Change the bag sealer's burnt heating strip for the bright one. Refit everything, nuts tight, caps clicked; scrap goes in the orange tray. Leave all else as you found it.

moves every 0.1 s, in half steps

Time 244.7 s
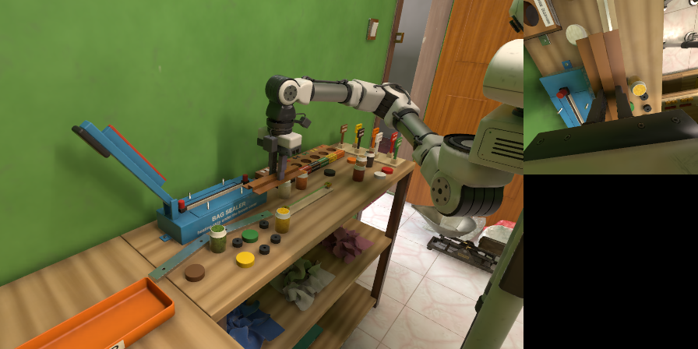C524 R512594446499600500574501432018e593548485

R606502502e600508512
R608502501e602512507
R602506499497500499500e600516500
R579532499
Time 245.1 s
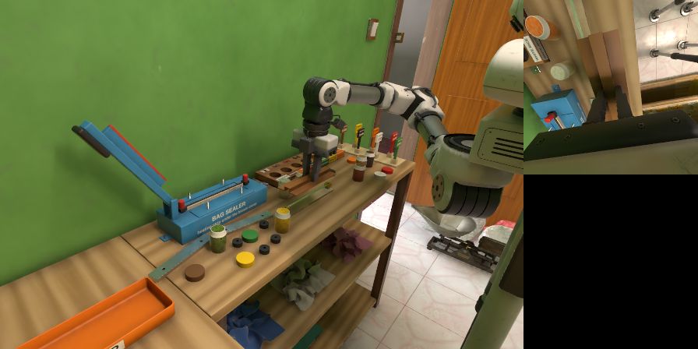C524 R535595446499600500574501432018e614550486

R551562500499500498500
R524586502
R507596500e510544508
R502586499e501536506
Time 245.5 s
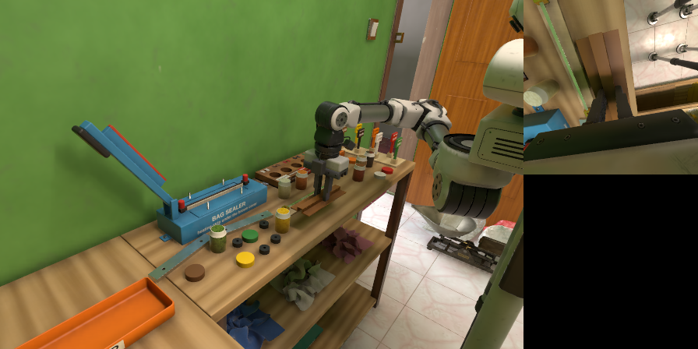C524 R541612446500600500574500432018e621560487

R502568499e500530504
R500546500
R500528500
R500512500
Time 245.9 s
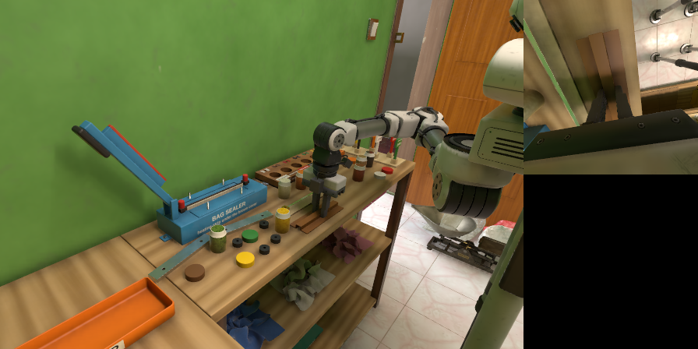C524 R541623446500600500573500432018e621565488

hold
hold
R500504500500500500510
hold
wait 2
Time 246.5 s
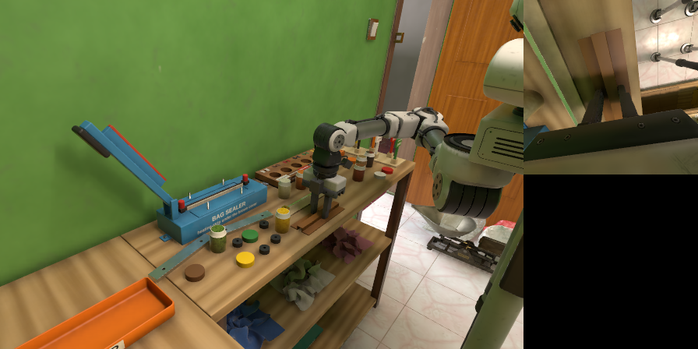C524 R541623446500600500573500432028e621565488

hold
hold
R500492500
R500474500
R500446500
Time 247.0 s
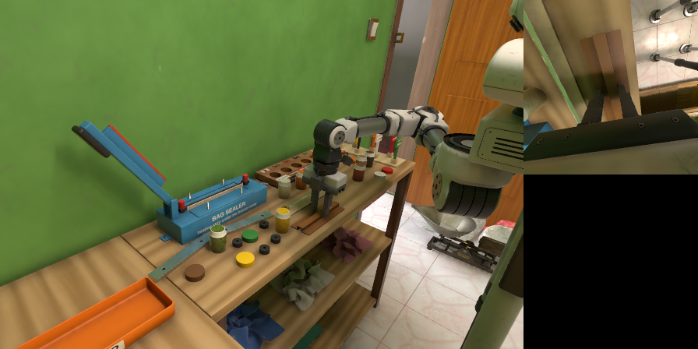C524 R541619446500600500573500432028e621564488

R497422499e499460494
R486408497498500501500e489452493
R470406492e469452495
R445420486497500502500e442458497
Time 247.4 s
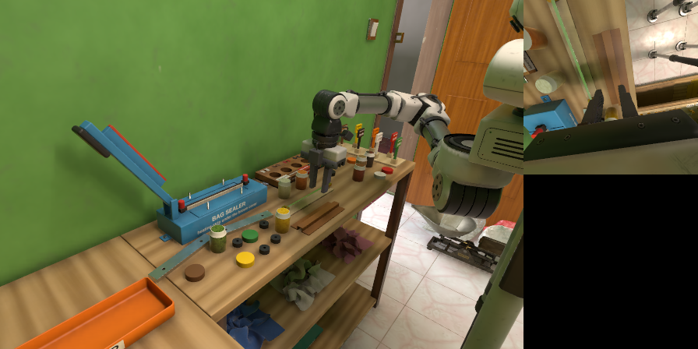C524 R537599445499600499573500432028e618555487

R420446480495500503500e419466497
R402472477496500505500
R396490474496500505500
R393498473496500505500
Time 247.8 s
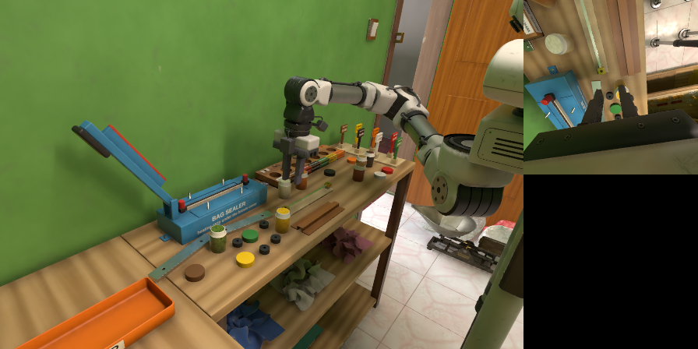C524 R516594440496600495573499432028e599550486

R393500473496500505500e405496485
R394502475497500507500e410496479
R394502475495500508500e413502475
R391502474494500506500e413506471
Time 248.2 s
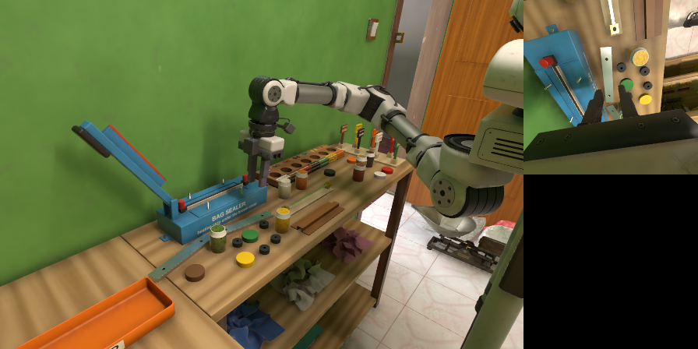C524 R493594434493599491573499432028e578549481

R391500474494500506500e412508466
R394502475497500507500e417510463
R394502475497500507500e419510458
R394502475497500507500e420514452
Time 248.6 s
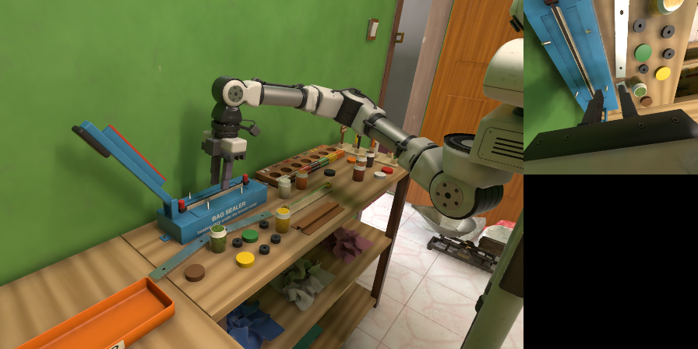C524 R470593429489599488574499432028e559551473

R394504475496500505500e419510443
R402514477496500505500
R416524480497500507500
R443534487
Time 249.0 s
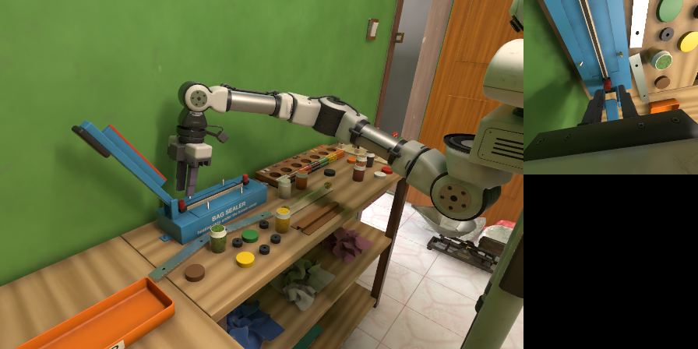C524 R450597424487598485574499432028e543555461

R475538497499500503500
R494538501
R501534502
R501526502e503506505
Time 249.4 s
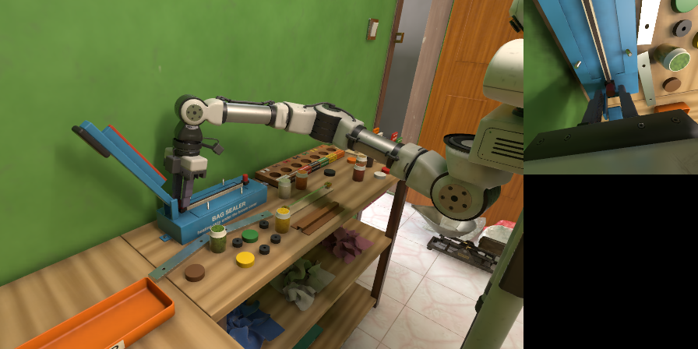C524 R449605424486598484574500432028e541559461

R500512500
hold
hold
R501500502500500500480
hold
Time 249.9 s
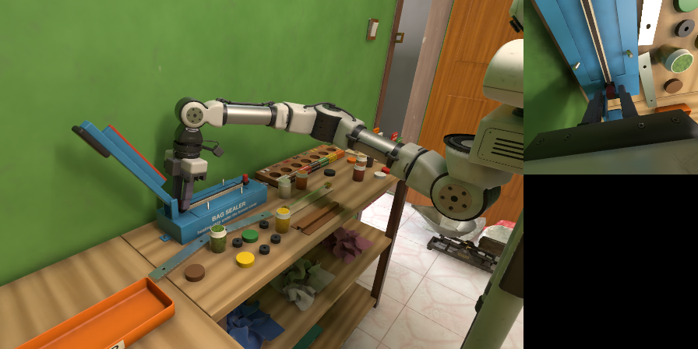C524 R448605424486598484574500432028e542559461

hold
hold
hold
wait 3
R500482500
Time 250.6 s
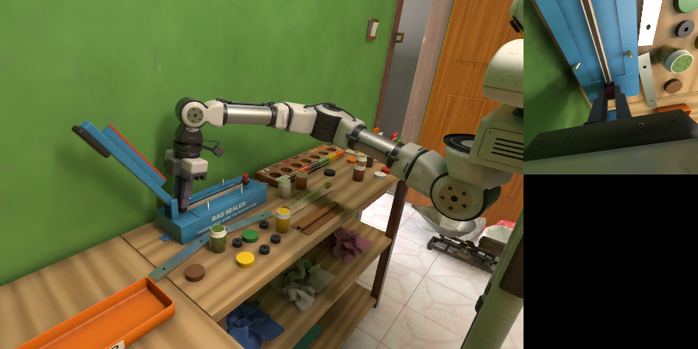C524 R449605424486598484574500432015e542559461

R500462500
R499436498
R503436493
R522454471e509470499
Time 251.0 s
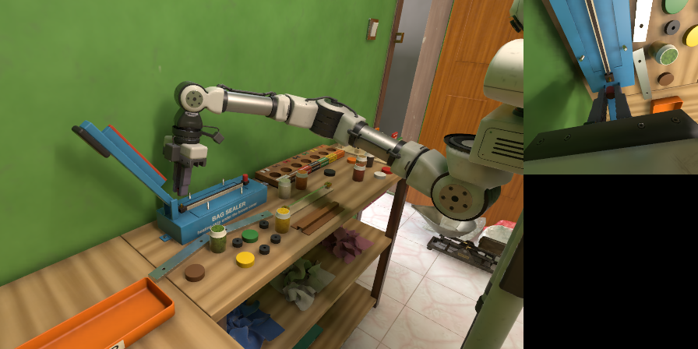C524 R449595423486598484574500432015e541555459

R545472443e520472509
R556486427e522480513
R560498422e516488511
R561502419e511490507
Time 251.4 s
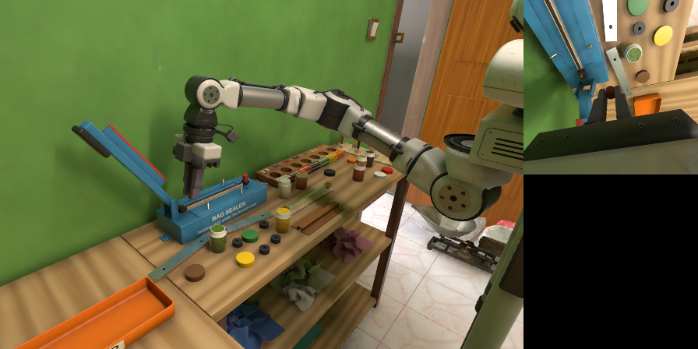C524 R460591409485598485574500432015e545550461

R563502418e509488504
R561502419e507488500
R556512427e501492497
R537546452e498512504
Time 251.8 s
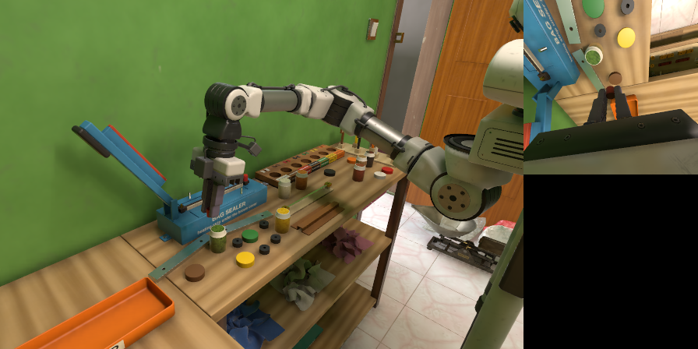C524 R473592392486598485573500432015e546548461

R515582482e495536510
R502602499e497544514
R500600500e496546512
R500584500e495540508
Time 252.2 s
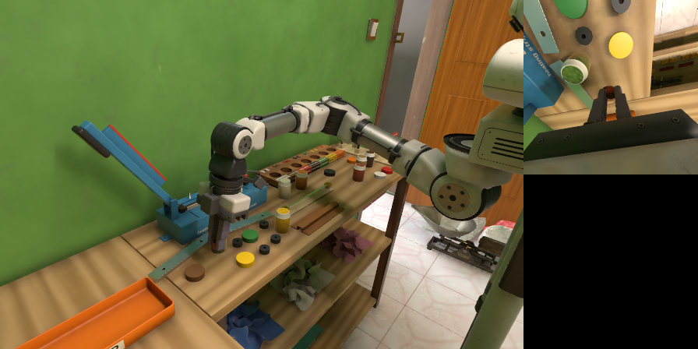C524 R475612389486598484574500432015e545556464

R500566500e496530505
R500544500
R500526500
R500514500
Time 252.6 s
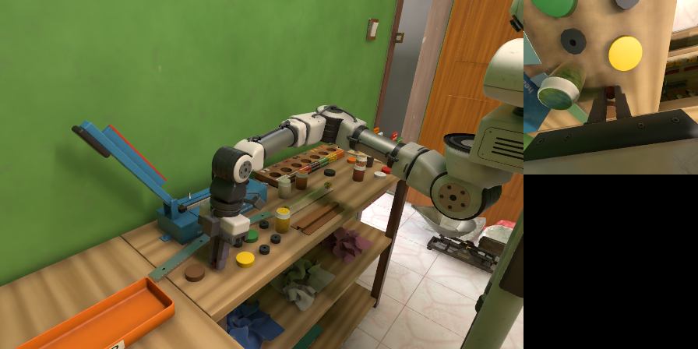C524 R475622389486598485573500432015e544561464

hold
hold
R500504500500500500513
hold
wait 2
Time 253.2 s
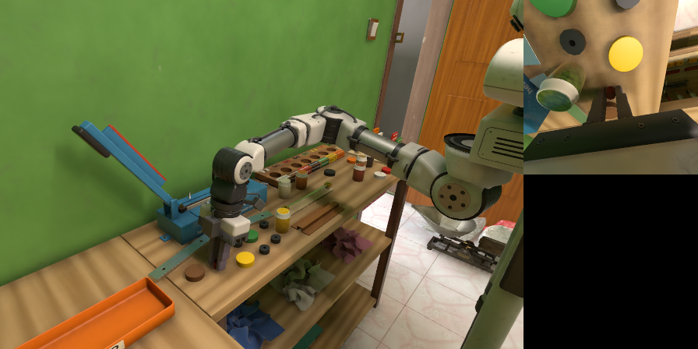C524 R475623389486598485573500432025e544561464

hold
hold
R500490500
R500472500
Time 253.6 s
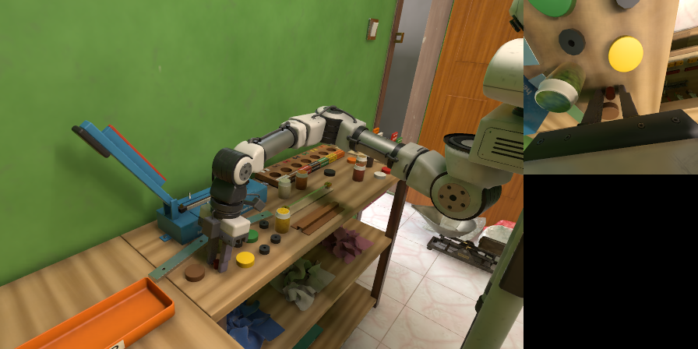C524 R475622389486598484573500432028e544561464

R500448500
R500430500e507462496
R500414500e507454491
R500402500e505456490
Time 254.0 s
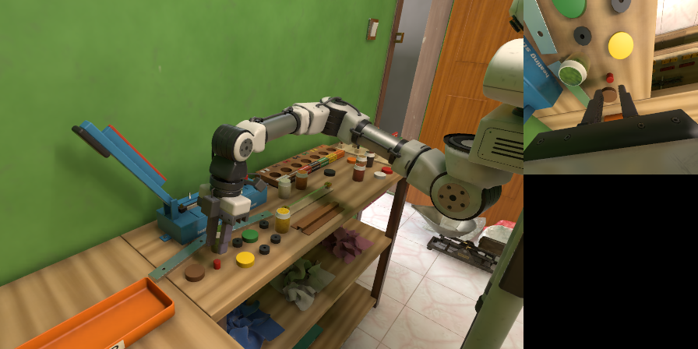C524 R475608389486598485574500432028e545554463

R501404509502500499500e508456490
R503414521e514460496
R507440547502500496500e525474511
R511474580504500495500e535492528
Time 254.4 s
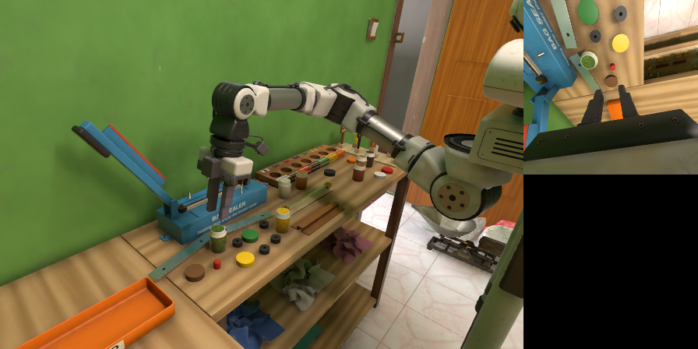C524 R476590394487598486574500432028e549546463

R514496601506500494500e544504539
R517500606506500494500e546506538
R518500604506500494500e546504533
R516502605506500494500e544504530
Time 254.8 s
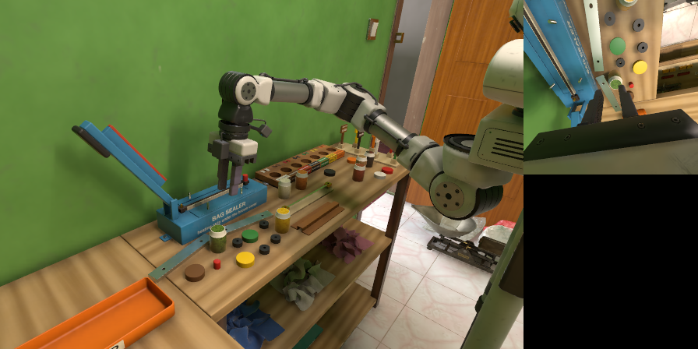C524 R480589417491599490574500432028e559547471

R516502605506500494500e541504526
R516500605508502493500e539502523
R516500605508502493500e535502519
R516500605506500494500e534502517
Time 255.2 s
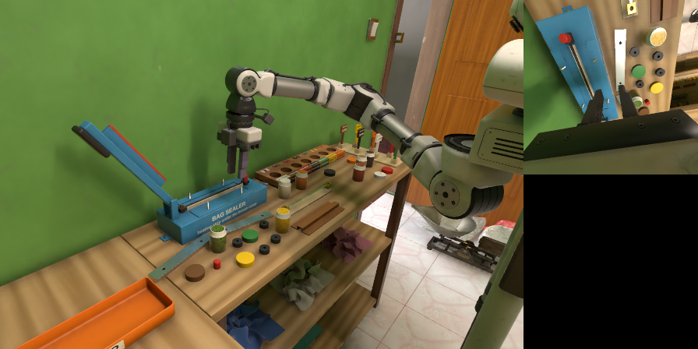C524 R483589440495600494573500432028e568548476

R516500605506500494500e533500515
R518500604508500493500
R515516587507500496500
R510546559505500497500
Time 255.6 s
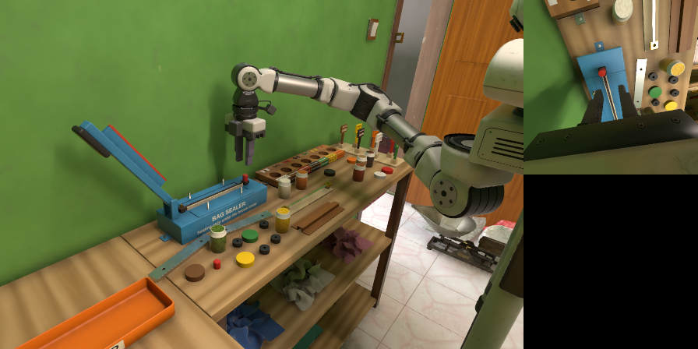C524 R487590461499600498573500432028e574549480

R503562533
R501560513e505524509
R501546502e503514505
R500536500
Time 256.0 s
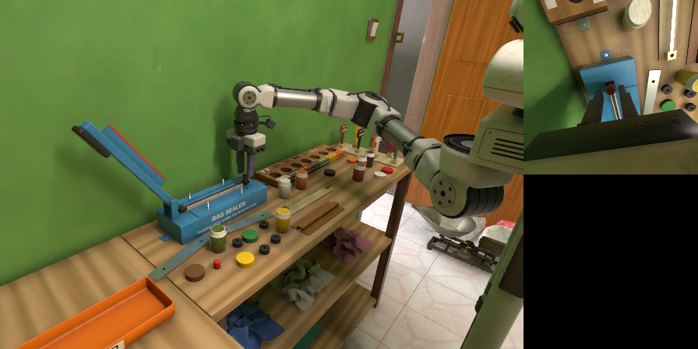C524 R487603465500600500573500432028e575555482

R499524498
hold
R500502500
R500500500500500500480
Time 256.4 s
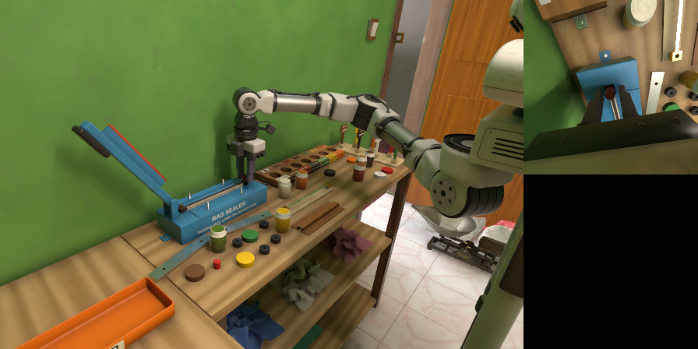C524 R487606465500600500573500432028e575556482

hold
hold
hold
hold
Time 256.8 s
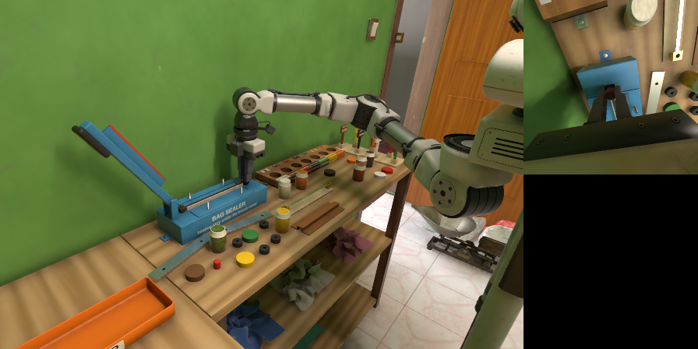C524 R487606465499600500573500432015e575556482

R502500499
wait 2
R502480499
R503458498500504500500
R519440493500526500500e513462495
R537444487500552500500e531456498
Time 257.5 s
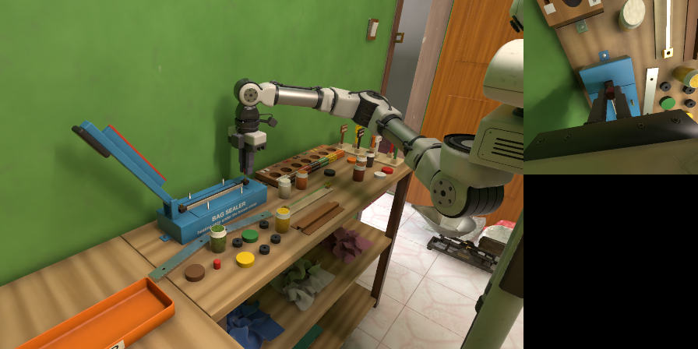C524 R489598465499600500568500426015e576552482

R559464478500580500500e554462505
R575492474501598502500e570466507
R572526476501596502500e568478508
R558556479498584501500e555494509
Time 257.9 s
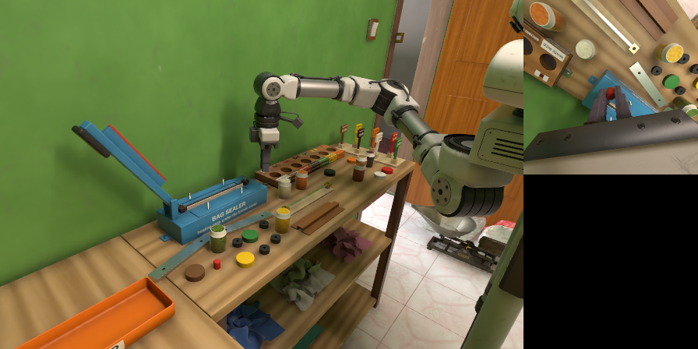C524 R503596460499600501509501400015e590545483

R532584488497554499500e528518511
R511600496499526498500e505534513
R502594499500514500500e496540512
R500576500501510502500e496532509
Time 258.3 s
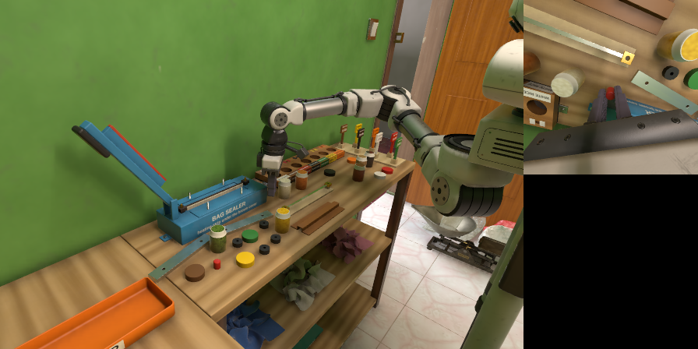C524 R507615458500600500480500402015e592551485

R500552500
R500532500
R500514500
hold
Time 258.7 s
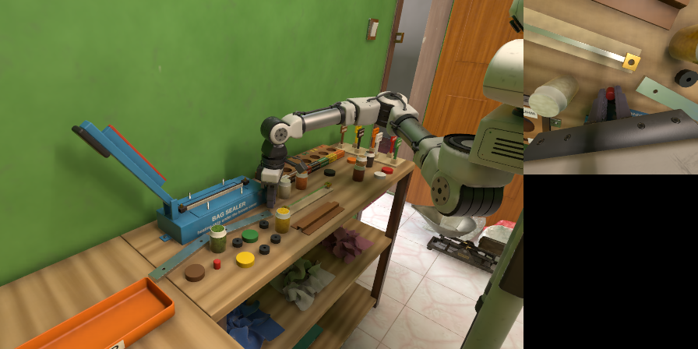C524 R507623458499600500478500402015e592554486

hold
R500502500499500498513
hold
R500502500500500500500
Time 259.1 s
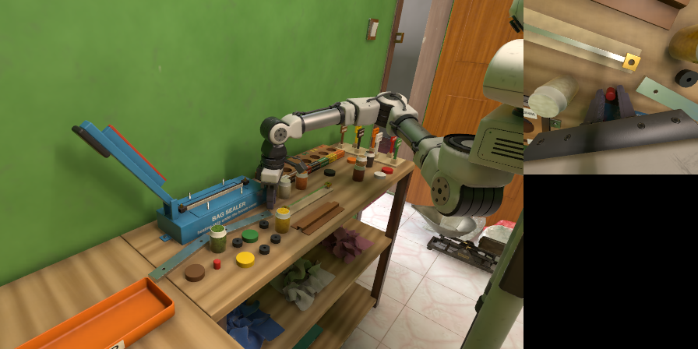C524 R507623458500600500478500402028e592554486

hold
R500490500
R500472500
R500452500
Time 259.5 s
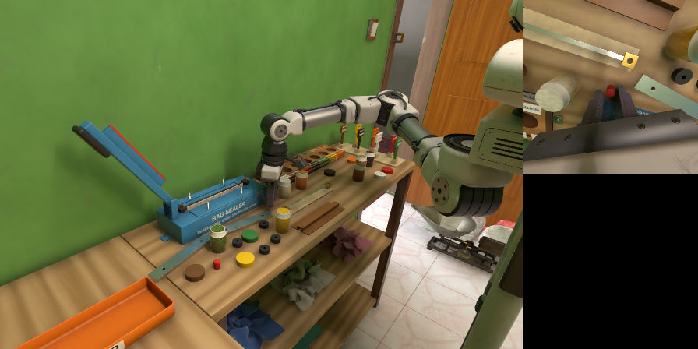C524 R507619458500600500478500402028e592553486

R500436500e507466491
R498420501e504458488
R498408501e503464489
R486408504500488500500e488494496
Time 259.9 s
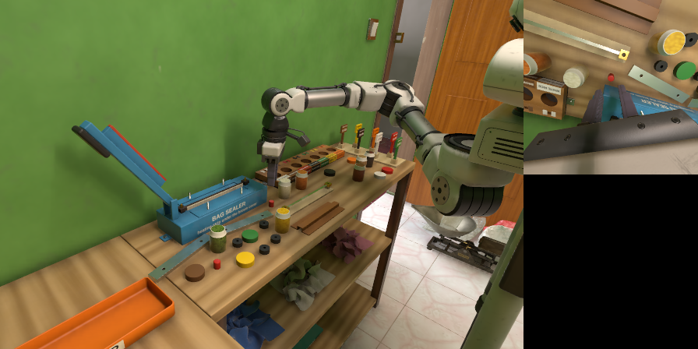C524 R507601458499600500479500402028e593546484

R465416512500470500500e465506496
R442444521499448498500e443506490
R423478527499426498500e428506485
R424518529501410497500e432522487
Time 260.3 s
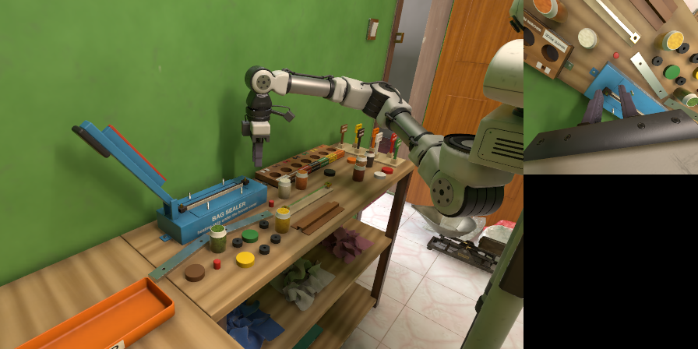C524 R493592463500600499524499403028e582547482

R441552522502404499500e449540496
R466566513500416500500e470548504
R485562507500440500500e491540508
R497550502500464500500
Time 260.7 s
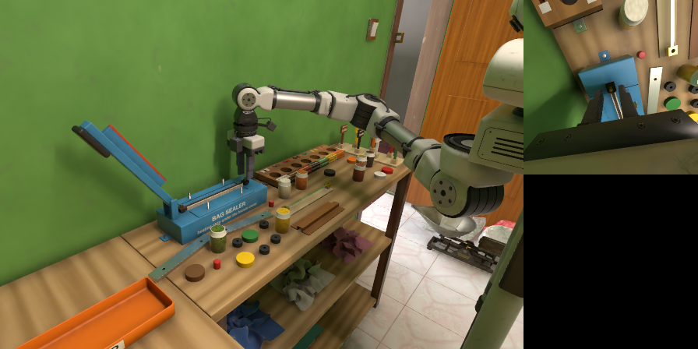C524 R487604466500600499571499430028e575556482

R500538500
R500526500501496502481
hold
hold
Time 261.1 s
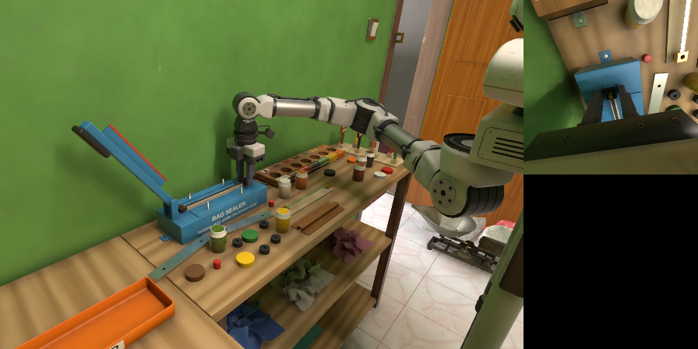C524 R487609466499600500574500433028e575559483

hold
hold
hold
hold
hold
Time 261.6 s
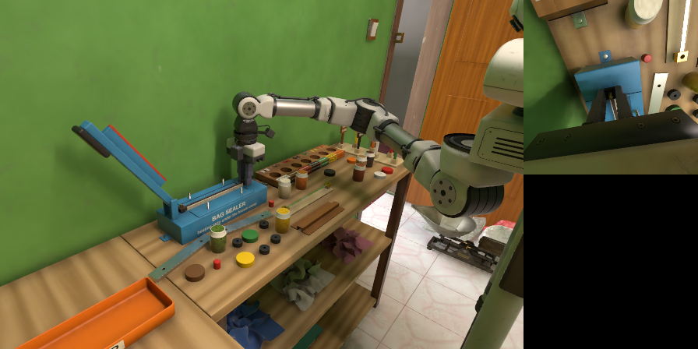C524 R487609466499600500574500432018e575559483

hold
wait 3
R500480500
R501458497
R504440491e499464491
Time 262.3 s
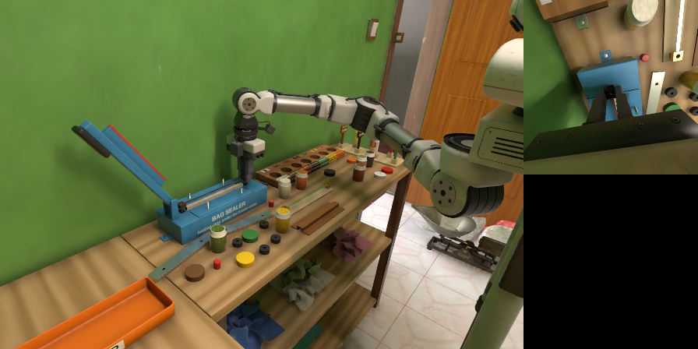C524 R487604465499600500574500432017e575557483

R514436480
R531458451
R544486422
R525500406e497488495
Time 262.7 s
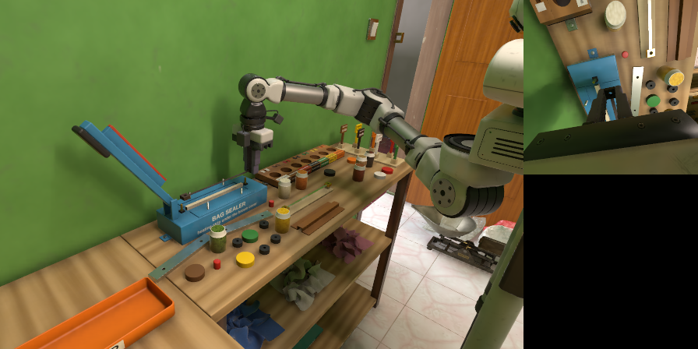C524 R493595455499600500574501432017e578552482

R493500402e464486482
R466500401e436490471
R453502402e426492463
R447500404e422492456
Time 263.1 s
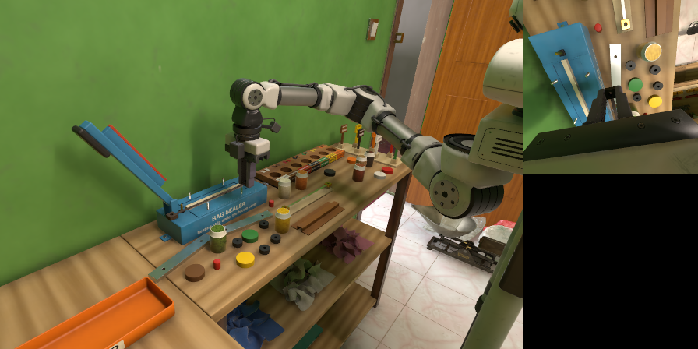C524 R488596434500600500574500432017e566549476

R445498405e425494452
R447500404e425494445
R447500404e427496441
R447498404499500503500e429498435
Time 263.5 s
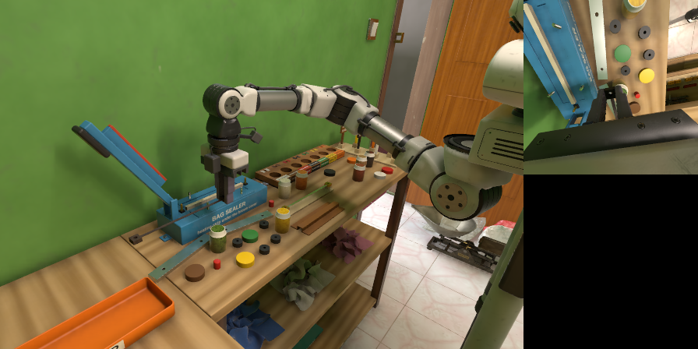C524 R476595413501600500574499432017e549548464

R447500404e433500431
R447500404e433502423
R447500404e438504420
R447500404e444502415
